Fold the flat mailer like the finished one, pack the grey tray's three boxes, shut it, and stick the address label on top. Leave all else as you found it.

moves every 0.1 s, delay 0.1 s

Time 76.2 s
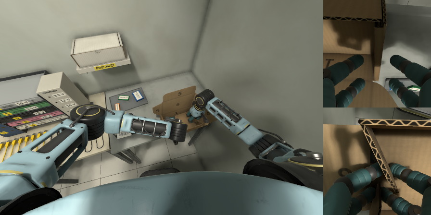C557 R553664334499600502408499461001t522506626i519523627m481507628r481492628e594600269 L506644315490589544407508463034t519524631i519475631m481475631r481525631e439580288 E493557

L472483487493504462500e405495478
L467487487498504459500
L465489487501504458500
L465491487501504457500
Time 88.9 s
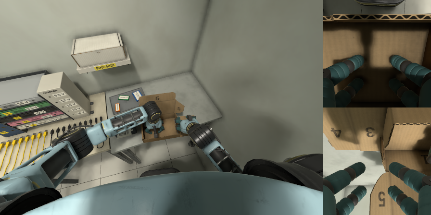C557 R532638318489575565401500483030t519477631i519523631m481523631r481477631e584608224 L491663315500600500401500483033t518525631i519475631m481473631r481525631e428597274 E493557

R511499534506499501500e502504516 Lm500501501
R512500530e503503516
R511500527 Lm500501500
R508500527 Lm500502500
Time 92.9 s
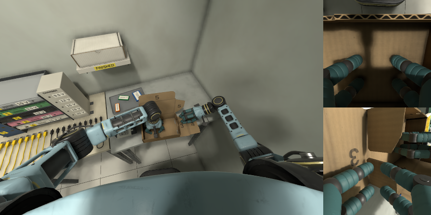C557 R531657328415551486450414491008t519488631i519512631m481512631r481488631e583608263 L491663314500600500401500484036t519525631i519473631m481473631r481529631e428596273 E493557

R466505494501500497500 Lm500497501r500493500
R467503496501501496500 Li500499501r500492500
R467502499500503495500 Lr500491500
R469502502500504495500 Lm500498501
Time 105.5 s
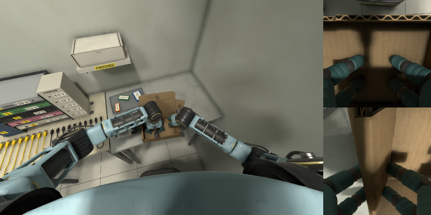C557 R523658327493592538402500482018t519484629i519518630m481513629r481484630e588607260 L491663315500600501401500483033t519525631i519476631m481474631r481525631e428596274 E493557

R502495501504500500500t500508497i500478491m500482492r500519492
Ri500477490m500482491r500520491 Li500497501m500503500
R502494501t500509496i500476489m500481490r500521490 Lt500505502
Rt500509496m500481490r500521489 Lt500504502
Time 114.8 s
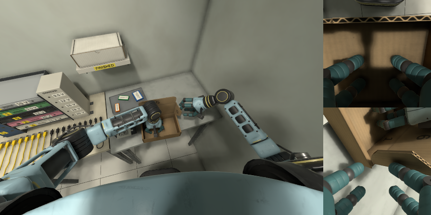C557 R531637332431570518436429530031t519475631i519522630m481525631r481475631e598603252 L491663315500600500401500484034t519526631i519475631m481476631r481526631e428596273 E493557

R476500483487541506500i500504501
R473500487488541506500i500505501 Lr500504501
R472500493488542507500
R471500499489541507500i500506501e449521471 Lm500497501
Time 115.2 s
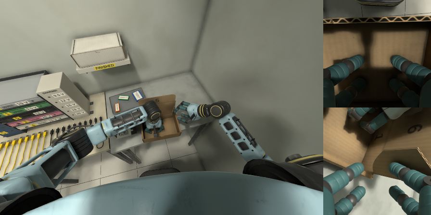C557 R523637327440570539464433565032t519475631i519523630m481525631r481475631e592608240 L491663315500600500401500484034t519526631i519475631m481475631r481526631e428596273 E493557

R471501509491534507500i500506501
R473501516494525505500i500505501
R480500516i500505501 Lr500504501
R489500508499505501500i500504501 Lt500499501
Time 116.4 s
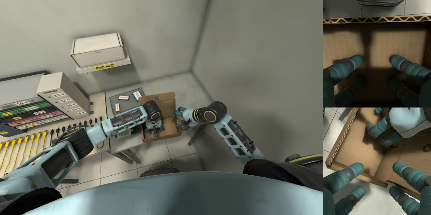C557 R526635314456587522435452559036t519475631i519527632m481525631r481475631e595606243 L491663315500600500401500484034t518525631i519474631m481475631r481525631e428596273 E493557

hold
hold
hold
Lt500500501
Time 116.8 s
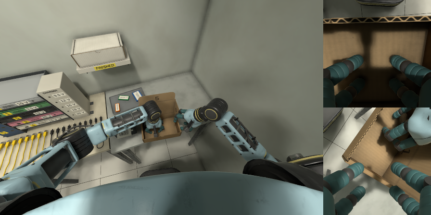C557 R527635313458589519432455557034t519475631i519526631m481525631r481475631e597605245 L491663315500600500401500484034t518525631i519474631m481475631r481525631e428596273 E493557

hold
R500500500501498499500 L498510496
R500503499503488496500 L499496493500499500500i500500501
R501506498506476493500 L499479488500498500500
R501509497508466491500e511491518 L500462485500497500500m500499501
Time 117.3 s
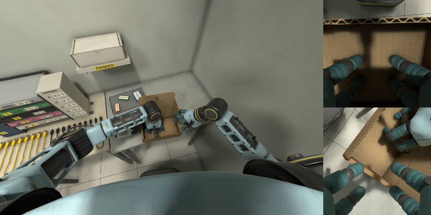C557 R527636312459590516423456546034t519475631i519526631m481525631r481475631e598604246 L491660312500600499402500483034t518525632i519474632m481473632r481527632e427596272 E493557

R502509496509461490500e510489520 L498448483501497499500t500500499i500501500m500501500r500499500
R502511496508459488500e507491524 L489449479504498499500i500501499r500498499
R501513499506459487500 L478455476507498498500m500502499
R498518505502461484500 L465464473509499498500r500498499
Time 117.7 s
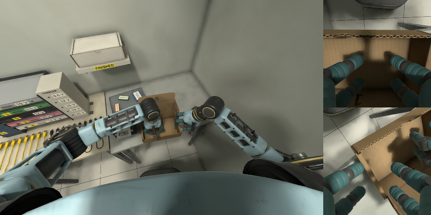C557 R528639311464593509408463511034t519475631i519526631m481525631r481475631e600601253 L489647308501600503402502480033t518524631i519475631m481474632r481526631e420595271 E493557

R495523509498465483500 L456471472511499497500
R495527509496475485500 L448476477509499497500
R496529506497485490500 L442480485507498497500
R498531503 L438484499501496497500
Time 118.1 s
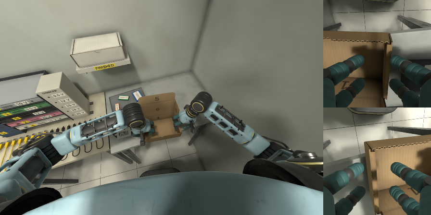C557 R527646314477597498404477483034t519475631i519526631m481525631r481475631e596601263 L475639301505599513402507480033t518525631i519475631m481475631r481525631e404591262 E493557

R500530501500497498500 L436489513495494497500
R501523500500499499500 L436492525491493497500
L439495531489493497500
L455496525491494498500
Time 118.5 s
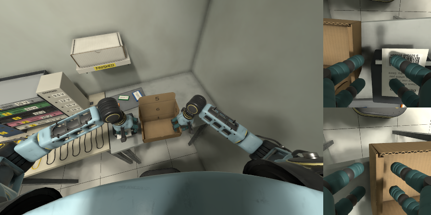C557 R527654314479598496404479480034t519475631i519526631m481525631r481475631e594602264 L456636306507599507404509473033t518525631i519475631m481475631r481525631e392583256 E493557

L473497515
R500500498
hold
hold
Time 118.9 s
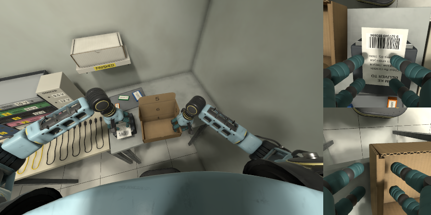C557 R527655314479598496404479480034t519475631i519526631m481525631r481475631e594602263 L450636310508600502405509469033t518525631i519475631m481475631r481525631e390581255 E493557

hold
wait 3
R501499499 L501500498
hold
hold
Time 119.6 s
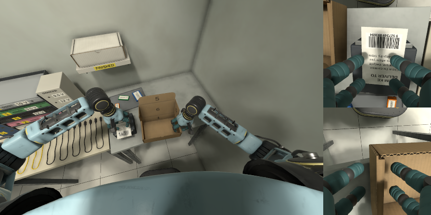C557 R527654314479598497404479480034t519475631i519526631m481525631r481475631e594602263 L450636310508600502405509469033t518525631i519475631m481475631r481525631e390581255 E493557

hold
R500500498
R501500497 B502500500
R502500494 B504501500
R503500491 B508502500
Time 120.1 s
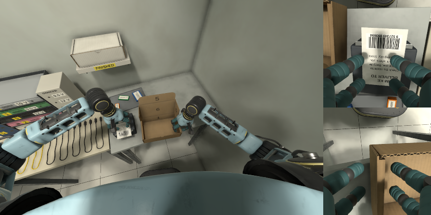C557 R527654314479598497404479480034t519475631i519526631m481525631r481475631e594602264 L450636310508600502405508469033t518525631i519475631m481475631r481525631e390581256 E493557

R504500488 B511502500
R505500485 B513503500
R506500483 B514503500
R506499481 B514503500
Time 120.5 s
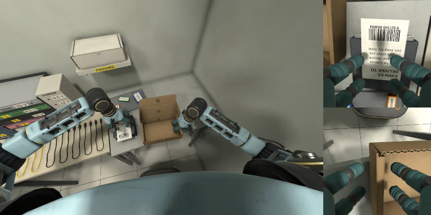C557 R528655310479598497404479480034t519475631i519526631m481525631r481475631e597602261 L450636310508600502405508469033t518525631i519475631m481475631r481525631e390581256 E493557

R506499480 B514503500
R506499482 B513503500
R505500484 B511502500
R505500487 B508501500
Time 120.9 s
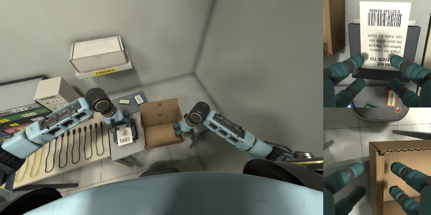C557 R530654305479598497404479480034t519475631i519526631m481525631r481475631e600600257 L450636310508600502405509469033t518525631i519475631m481475631r481525631e390581256 E493557

B505501500
hold
R501499496
hold
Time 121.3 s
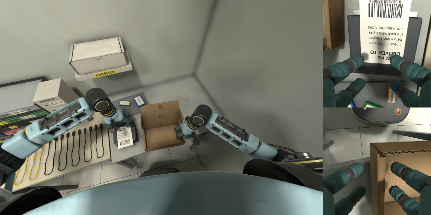C557 R531654302479598497404479480034t519475631i519526631m481525631r481475631e602600256 L450636310508600502405508469033t518525631i519475631m481475631r481525631e390581255 E493557

hold
hold
Rt500502500i500497500m500498500r500502500 L499500508510494506500t500503500i500498500m500498500r500502500
Rt500504500i500495500m500496500r500504500 L499500516519488513500t500515500i500486500m500486500r500514500
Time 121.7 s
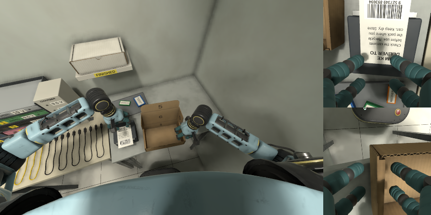C557 R531654302479598496404479480034t519475631i519526631m481525631r481475631e602600256 L450636310508600502405508469033t518525631i519475631m481475631r481525631e390581255 E493557

Ri500495500m500496500 L499500524527483519500t500518500i500482500m500482500r500518500
Rt500504500i500495500m500496500r500504500 L501501531530482520500t500515500i500484500m500484500
Rt500504500i500495500m500496500r500504500 L505503539528484518500
Rt500504500i500495500m500496500r500504500 L509506547522487514500
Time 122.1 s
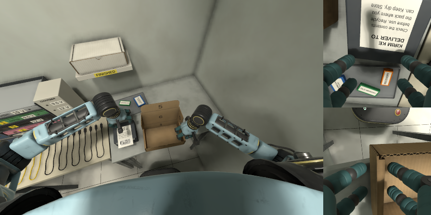C557 R531654302479598497404479480024t519480631i519520631m481521631r481479631e602600256 L449636318488596527410501456066t518542631i519460631m481459631r481541631e395585259 E493557

Rt500504500i500495500m500496500r500504500 L514509551515492509500
R501500501t500504500i500495500m500496500r500504500 L516511553
R505500506500499500500t500504500i500495500m500496500r500504500 L518512552
R510500513500498500500t500504501i500495500m500496501r500504501 L518512552
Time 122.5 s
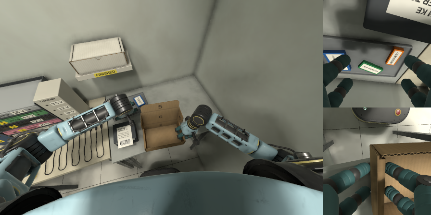C557 R531654302479598496404479480014t519485631i519515631m481516631r481484631e602599256 L452639334476589539415500448070t518543631i519457631m481457631r481543631e406588267 E493557

R514500520500496500500t500504500i500494499m500496500r500504500 L518513552
R517500523500496500500t500505500i500494500m500496500r500504500 L518513552
R517499524500496500500t500501500i500499500m500499500r500505500 L518513552
R518500524500496500500r500505500 L518512549
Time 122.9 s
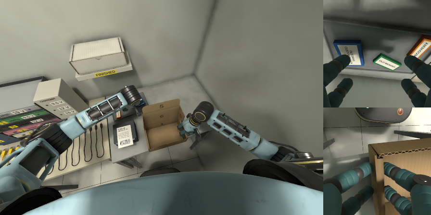C557 R535654308480598495405479477007t519488632i519511632m481514631r481488631e603598259 L457643350475588539415500448070t518543631i519457631m481457631r481543631e418588276 E493557

R518500525501496500500i500500499r500505500 L513508536
R518500525501496500500t500502499i500496499m500497499r500501500 L508504521
R517500525501496500500t500505498i500491497m500491497r500504498
R517500524500496500500t500508497i500486495m500485495r500508496
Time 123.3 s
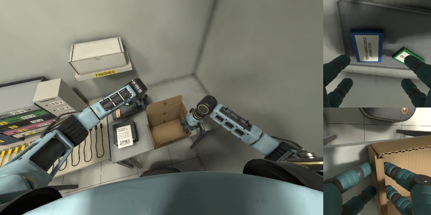C557 R540654316479598495406479473008t519488631i519512632m481516632r481491631e603596262 L461646360475588540415500448070t518543631i519457631m481457631r481543631e426587280 E493557

R516499524500496500500t500510496i500484493m500483493r500511494
R516499523500496500500m500486494r500512494 L499500500
R512499517
hold
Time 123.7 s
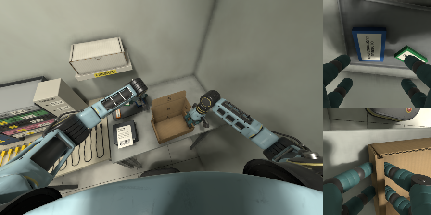C557 R546655323480598494407479469005t519489631i519510631m481513631r481491631e602595265 L461646361476588540415500448070t518543631i519457631m481457631r481543631e426587280 E493557

hold
R500499500
hold
hold
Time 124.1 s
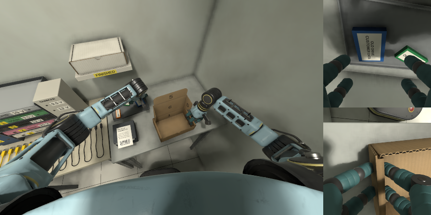C557 R547655325480598494408479468005t519489631i519510631m481513631r481491631e602595266 L461646361476588540415500448070t518543631i519457631m481457631r481543631e426587280 E493557

hold
hold
L499499499
hold
R499499499
hold
L499499499
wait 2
L498511509
L497523518
L496529522
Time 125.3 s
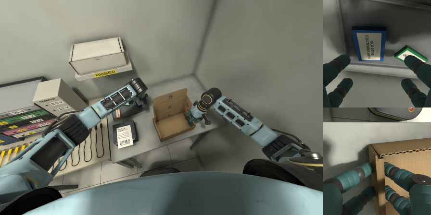C557 R547654325480598494408479468005t519489631i519510632m481513631r481491631e602595266 L461648363476588540415500448070t518543631i519457631m481457631r481543631e428587281 E493557

L496528520
L495523516
L495518511
L493512505
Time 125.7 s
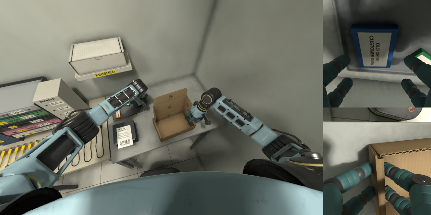C557 R547655325480598494408479468005t519489631i519510631m481513631r481491631e602595266 L460656369475588540415500448070t518543631i519457631m481457631r481543631e436586283 E493557

L492507500
L491504496
L491502494
L493502495
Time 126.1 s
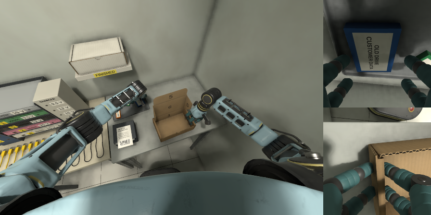C557 R547655325480598494408479468005t519489631i519510631m481513631r481491631e602595266 L457658369476588540415500448070t518543631i519457631m481457631r481543631e436587283 E493557

L497502497
L500504499
L502505500
L502505500
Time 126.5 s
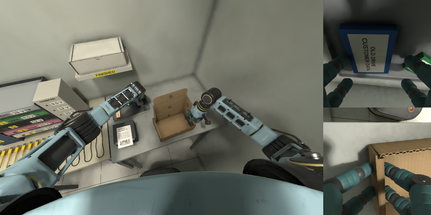C557 R547655325480598494408479468005t519489631i519510632m481513631r481491631e602595266 L457659369476588540415500448071t518543631i519456631m481457631r481543631e436587282 E493557

hold
hold
hold
hold
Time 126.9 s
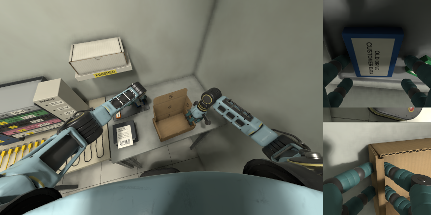C557 R547655325480598494408479468005t519489631i519510632m481513631r481491631e602595266 L457660369476588540415500448071t518543631i519456631m481457631r481543631e437587283 E493557

Lt500494500i500506500m500506500r500494500
Lt500488500i500512500m500512500r500488500
hold
Lt500498500i500505500m500504500r500496500
L499500499t500495499i500510499m500509499r500491499
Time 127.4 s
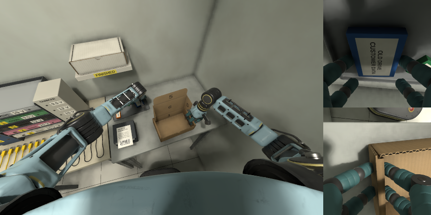C557 R547655325480598494408479468005t519489631i519510632m481513631r481491631e602595266 L458660369476588540415500448055t518535631i519463631m481467631r481533631e437587283 E493557

Lt500492499i500515498m500512498r500488498
Lr500488498
Lt500489499i500517498m500510498r500489498
L499499499t500488498i500517497m500507498
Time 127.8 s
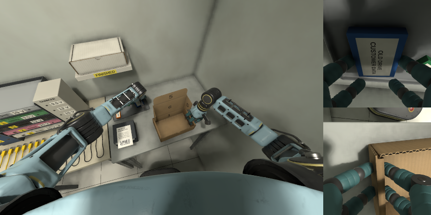C557 R547655325480598494408479468005t519489631i519510631m481513631r481491631e602595266 L458660369476588540415500448053t518534631i519465631m481478630r481522629e437587283 E493557

L499492498t500490499i500514498m500502500r500498500
L500484495t500493499i500512499m500497501r500503501
L503474487t500497500i500506500m500490502r500510502
L506467478t500498500i500504500m500489502r500511502e471500495
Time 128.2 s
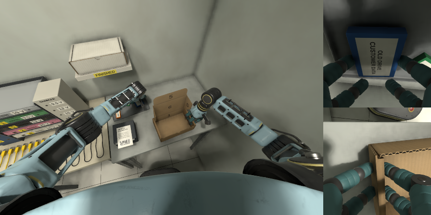C557 R547655325480598494408479468005t519489631i519510631m481513631r481491631e602595266 L458657368476588540415500448053t518533631i519464631m481478630r481522630e434587282 E493557

L508463470e468499494
L509462468t500496499i500507499m500497500r500502500
L507472475t500492499i500513498m500505499r500495499
L504483485t500489498i500518497m500511497r500488497
